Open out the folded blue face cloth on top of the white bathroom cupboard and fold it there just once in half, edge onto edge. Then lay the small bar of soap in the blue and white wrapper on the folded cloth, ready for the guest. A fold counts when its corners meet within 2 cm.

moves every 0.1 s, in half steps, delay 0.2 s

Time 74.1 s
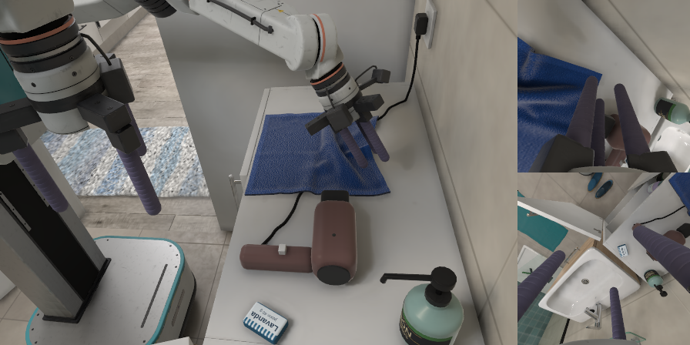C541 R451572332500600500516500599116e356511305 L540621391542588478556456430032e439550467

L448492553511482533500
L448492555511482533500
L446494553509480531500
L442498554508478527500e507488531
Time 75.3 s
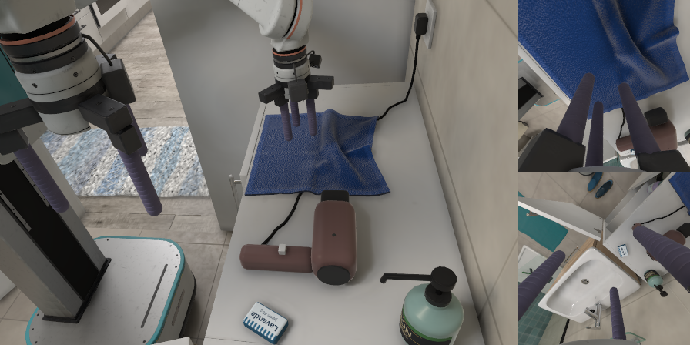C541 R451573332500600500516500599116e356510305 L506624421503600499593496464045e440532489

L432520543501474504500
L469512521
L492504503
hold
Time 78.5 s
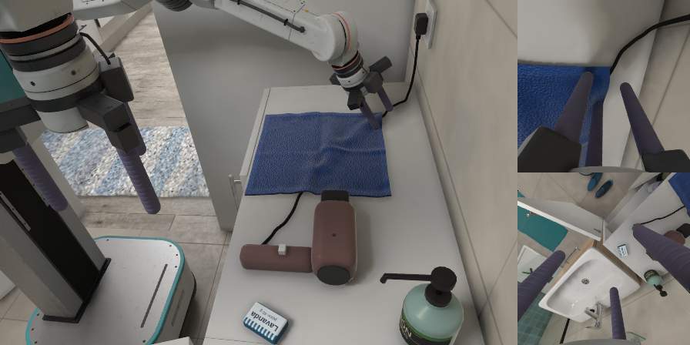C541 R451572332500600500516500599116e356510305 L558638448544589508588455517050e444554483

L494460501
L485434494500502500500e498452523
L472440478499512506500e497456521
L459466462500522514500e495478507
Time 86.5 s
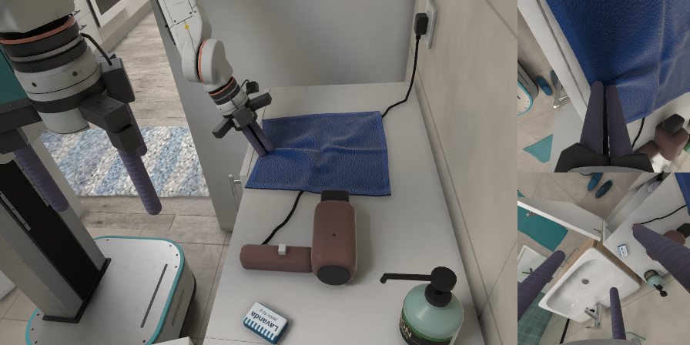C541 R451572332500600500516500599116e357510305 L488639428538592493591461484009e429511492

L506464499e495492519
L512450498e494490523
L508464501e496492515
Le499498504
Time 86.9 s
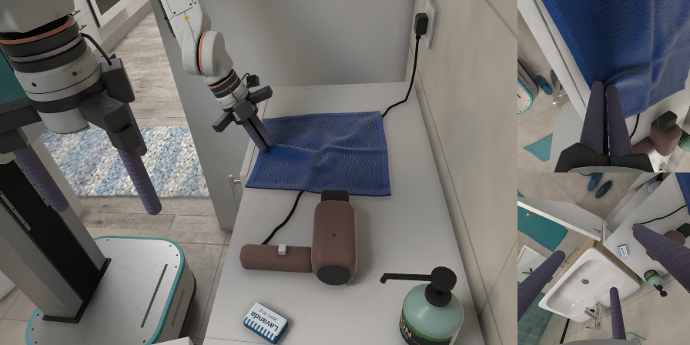C541 R451572332500600500516500599116e356510305 L489634427538592493591461484009e429509494

L498500500
hold
hold
hold
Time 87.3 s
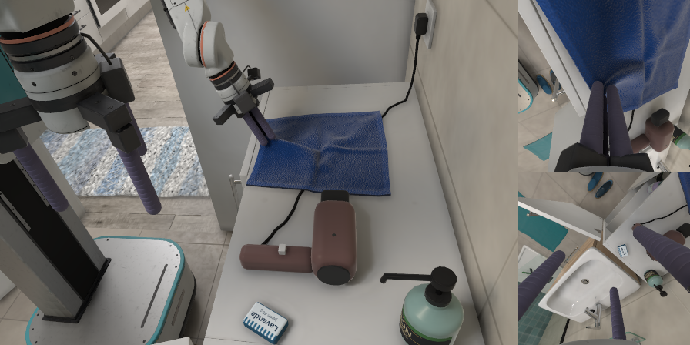C541 R451572332500600500516500599116e357510305 L490631427538592493591461484009e428508496

hold
hold
hold
hold
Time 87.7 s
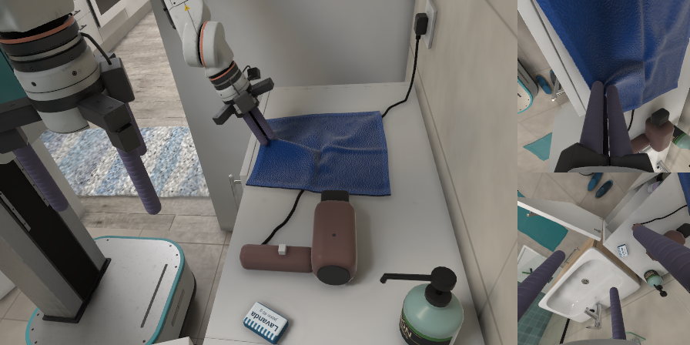C541 R451572332500600500516500599116e356510305 L490631427538592493591461484009e428508496

hold
hold
L500494500500500502500
L514474498500500512500e518526538
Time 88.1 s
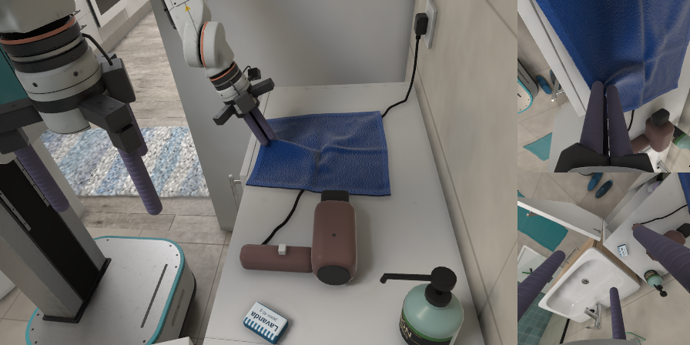C541 R451572332500600500516500599116e356510305 L490631427538592493591461484009e428508496

L528452498498500525500e525542557
L540442500499502529500e524542539
L548440496500502526500e523540506
L553446491502500522500
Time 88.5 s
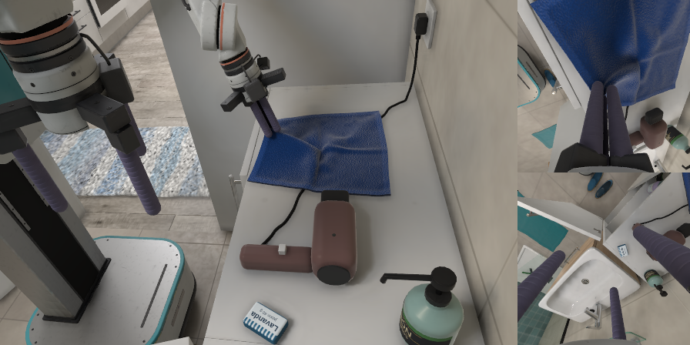C541 R451572332500600500516500599116e356510305 L494624427527596493595472484009e431513503

L555458489505500515500
L557468489506500511500
L559478490505500507500
L565490491
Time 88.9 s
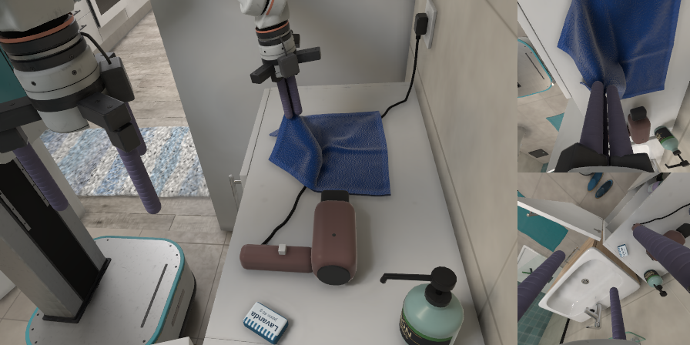C541 R451572332500600500516500599116e356510305 L507613425511599495598488483009e436521499

L567496491499500496500
L565506491497500492500
L563514490496500490500
L563520490496500490500
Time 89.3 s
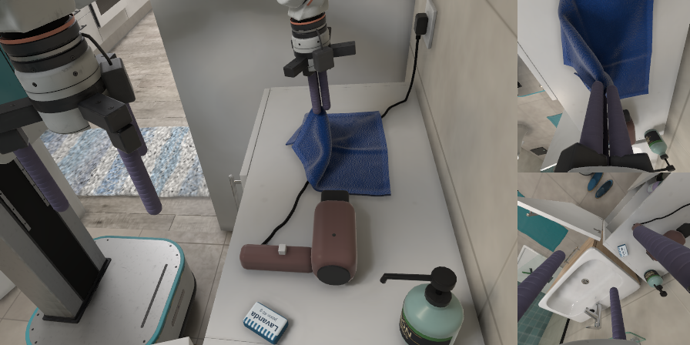C541 R451572332500600500516500599116e356510305 L521611422509599496598490483009e439531487

L567536491493498483500
L571554490489498471500
L562560492491500471500
L546558495492500477500
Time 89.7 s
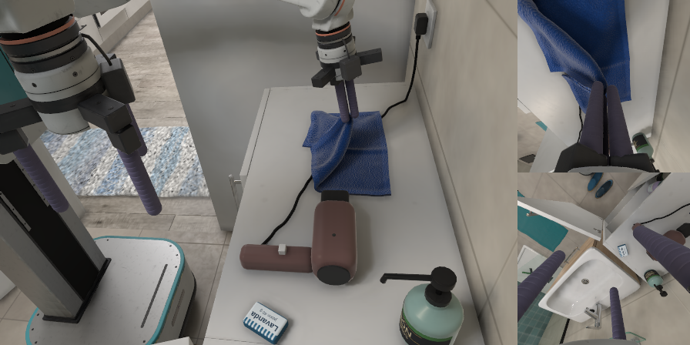C541 R451573332500600500516500599116e356510305 L536619420519598492597480484009e441544477

L538560496493500481500e505542505
L534558497493500481525
L524540496
L512512500
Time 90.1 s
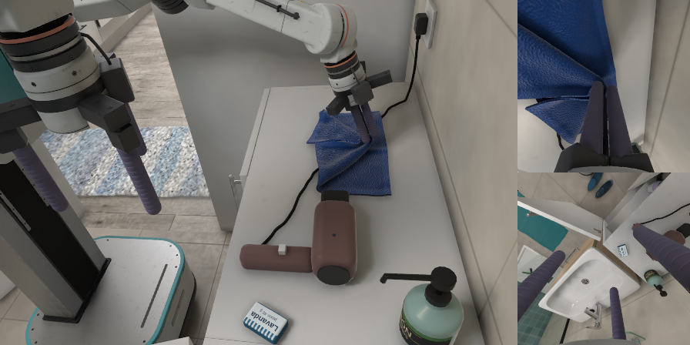C541 R451572332500600500516500599116e356510305 L546632419533593486593465485009e442552477

L512482498499500494500
L518460497496500490500
L502442500497500496500
L473432506501500504500
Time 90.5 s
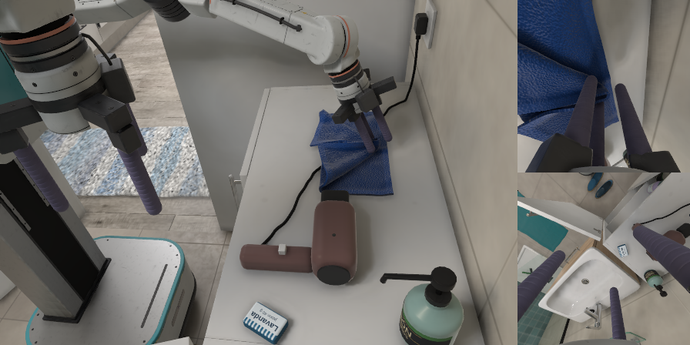C541 R451572332500600500516500599116e356510305 L550633418538591485590460486034e443556476

L449444510503498508500
L433472513504498510500
L423488512504500512500e492444548
L419490515502500510500
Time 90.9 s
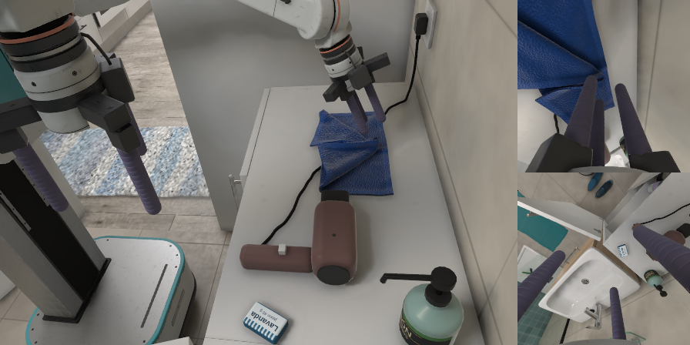C541 R451572332500600500516500599116e356510305 L544621419536592486592462486034e442544482

L415494516501500508500
L411496516
L413502514498500500500
L413508514496500499500e474446541
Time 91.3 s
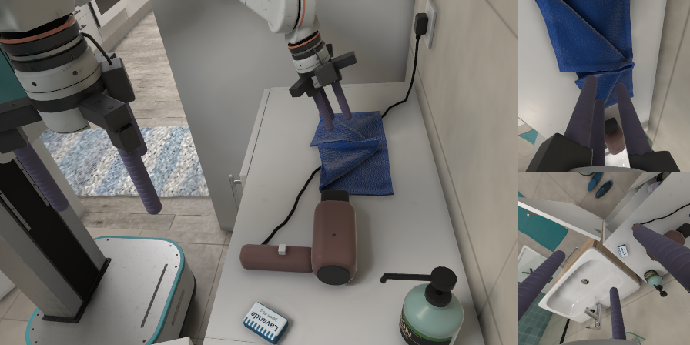C541 R451572332500600500516500599116e356510305 L526620422531594487593467486034e439529492

L405510515495500497500e470446537
L404508518497500496500
L431504511
L472502504
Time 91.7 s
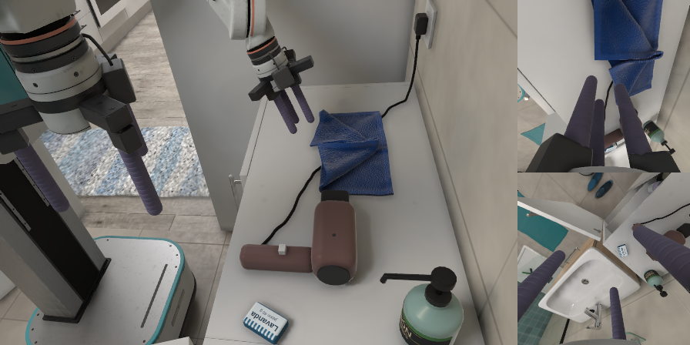C541 R451572332500600500516500599116e356510305 L506621425534593484592464487034e432515501

hold
hold
L500498500498500500500
hold
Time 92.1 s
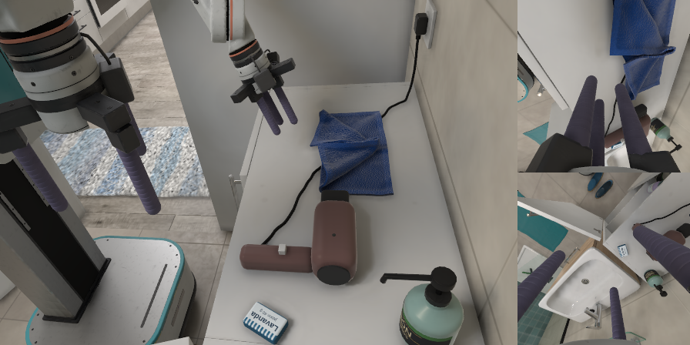C541 R451572332500600500516500599116e357510305 L500622426534593484592464487034e429510502

hold
L506504501508512509495
L514512502515522518491
L517518503516524522500
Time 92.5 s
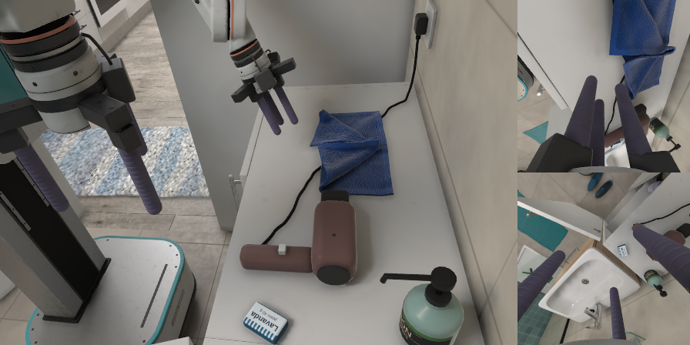C541 R451572332500600500516500599116e357510305 L500622426533593484593465486034e429510503

L514516502514524522492
L512514502516524522500
L512514502515522520497
L514522502513520518500
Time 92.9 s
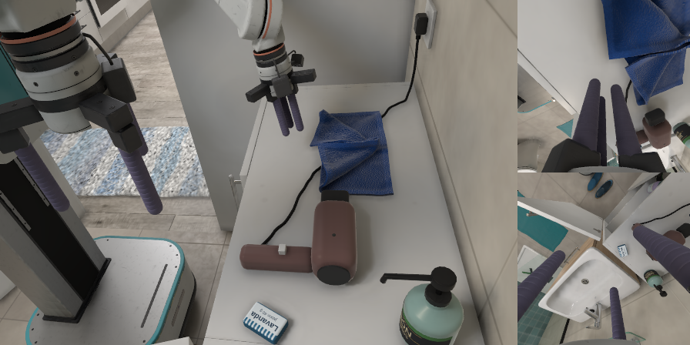C541 R451572332500600500516500599116e356510305 L505626426514599491592484465021e436522502

L517532503510518515500
L526544512
L536544521502502498500
L546526531498500490500
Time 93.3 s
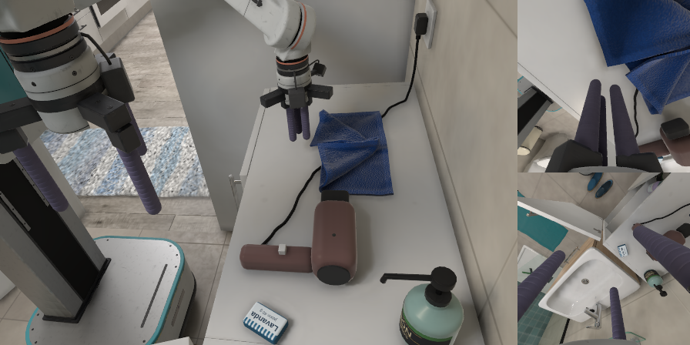C541 R451573332500600500516500599116e357510305 L508632427500600499587499451018e441535493

L554504536496500486500e507520517
L559494539496500486500e507518517
L559496539498500488500e506520509
L561496537498500486500e507524507
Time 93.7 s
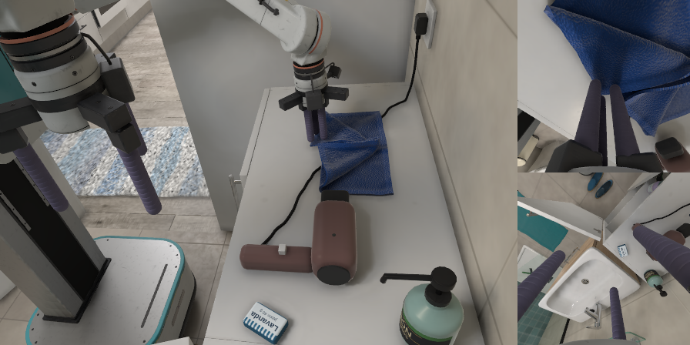C541 R451572332500600500516500599116e356510305 L520637434507600498587493451018e443541493

L561496537498500486500e503520506
L561498537498498488500e502522502
L561496537496498486500
L559498537496500486500
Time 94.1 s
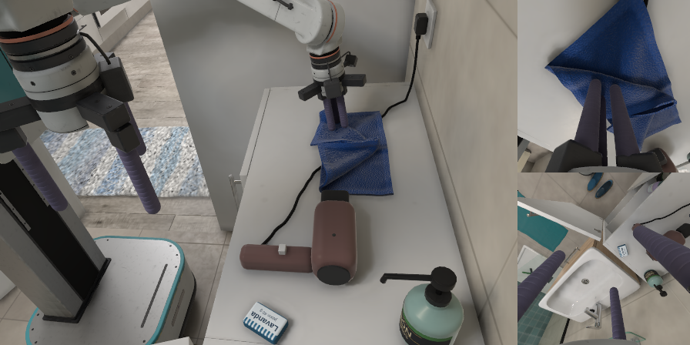C541 R451572332500600500516500599116e356510305 L533636442516599496586485451018e444546495

L559492537498500488500
L552478532498500490500
L538462524499498492500
L507454505500492500500
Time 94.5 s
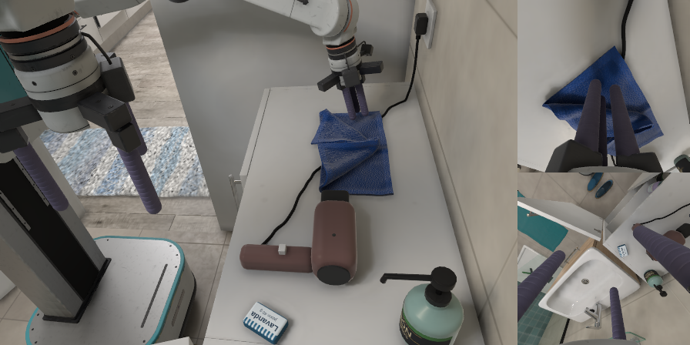C541 R451572332500600500516500599116e356510305 L547635450524597494584476452018e445552495

L474452488502486510500
L448462478503480518500
L435472474502476522500
L432478468502474524500
